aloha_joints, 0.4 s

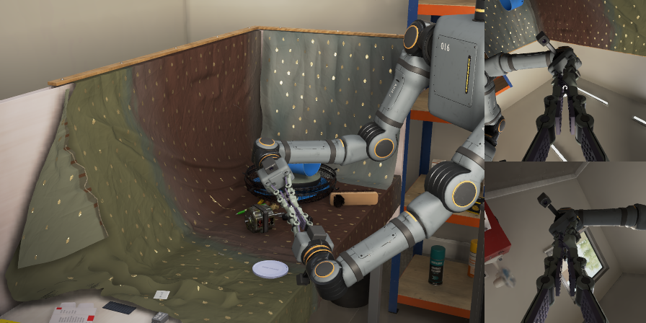R joints 15 9 79 84 -89 -55, 518 -57 281, 7 96 -25, -85 19 49, 6. L joints 33 0 30 101 -99 55, 522 -8 269, -6 -97 25, 99 -2 16, 6. Torso joints 851. Camera 1111 1415 906, -29 -90 -31, -95 31 -1
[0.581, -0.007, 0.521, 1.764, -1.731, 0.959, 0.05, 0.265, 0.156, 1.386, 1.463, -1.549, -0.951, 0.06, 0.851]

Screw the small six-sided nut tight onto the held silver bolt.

[0.599, -0.009, 0.490, 1.757, -1.740, -0.100, 0.00, 0.273, 0.156, 1.378, 1.459, -1.560, 0.095, 0.00, 0.851]
